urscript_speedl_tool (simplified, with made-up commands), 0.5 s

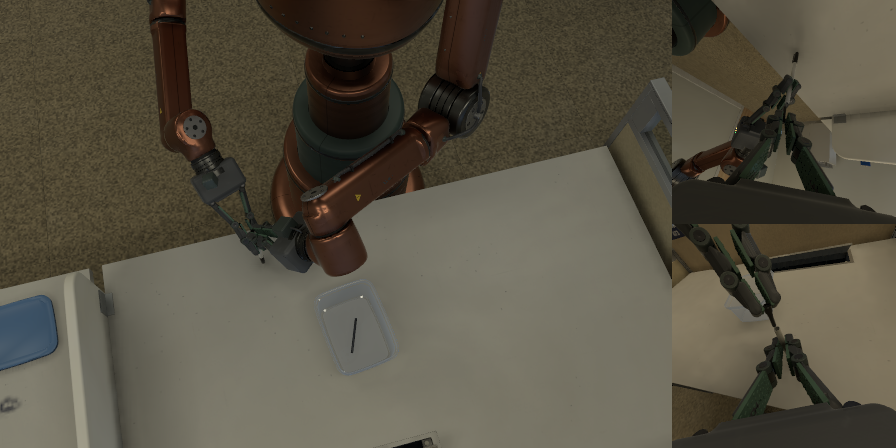R -183 1238 488, 47 56 -69, -83 0 -56, 7. L -166 1156 475, -60 71 38, -55 0 -84, 7. Camera 1338, -1 92 39, 100 1 0

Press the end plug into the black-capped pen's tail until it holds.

right: speedl(in_tool([0.000, 0.000, 0.000, 0.00, 0.00, 0.00]), a=5)
right: rq_move(255)
left: speedl(in_tool([0.010, 0.001, 0.006, -0.05, 0.01, 0.05]), a=5)
left: rq_move(255)
